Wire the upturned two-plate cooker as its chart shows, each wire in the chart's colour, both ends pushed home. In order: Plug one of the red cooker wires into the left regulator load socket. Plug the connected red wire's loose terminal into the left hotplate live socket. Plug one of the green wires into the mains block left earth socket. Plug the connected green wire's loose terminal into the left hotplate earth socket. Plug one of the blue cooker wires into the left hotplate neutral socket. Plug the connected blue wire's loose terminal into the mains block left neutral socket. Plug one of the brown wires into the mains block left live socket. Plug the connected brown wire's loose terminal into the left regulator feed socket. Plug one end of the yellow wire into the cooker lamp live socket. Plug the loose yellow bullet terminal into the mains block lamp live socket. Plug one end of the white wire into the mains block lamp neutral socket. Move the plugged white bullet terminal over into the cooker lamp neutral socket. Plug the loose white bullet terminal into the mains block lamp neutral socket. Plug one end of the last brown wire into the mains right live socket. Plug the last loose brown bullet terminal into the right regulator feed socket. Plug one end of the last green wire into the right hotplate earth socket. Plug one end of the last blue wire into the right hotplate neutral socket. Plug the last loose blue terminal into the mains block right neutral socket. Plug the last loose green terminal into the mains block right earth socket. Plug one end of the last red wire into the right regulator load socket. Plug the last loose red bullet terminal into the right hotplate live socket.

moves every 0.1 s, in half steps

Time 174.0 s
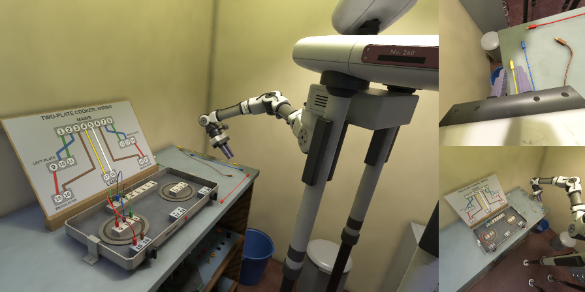C520 R527621548562570465452499412022e565544533

hold
R500502498
R505510495
R514518491
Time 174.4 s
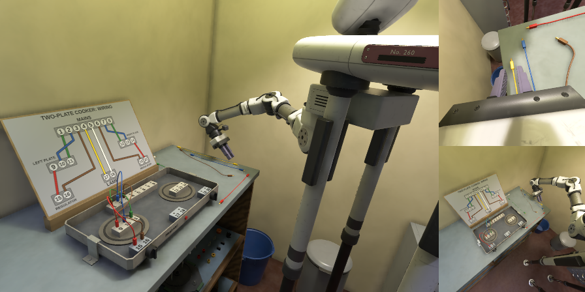C520 R527622548563570466453500412022e565544533

R521526488
R523528488
R518524489
R514516492
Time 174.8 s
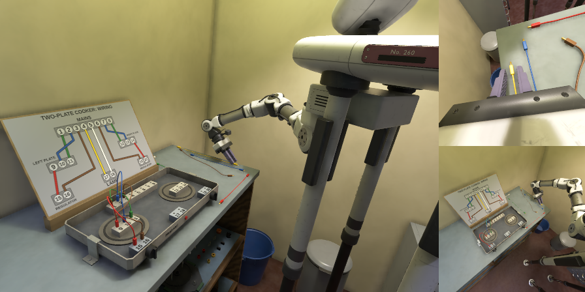C520 R531627546563570466453500412022e569546534

hold
R502502498
R502502498500500500503
R502502498500500500478
hold
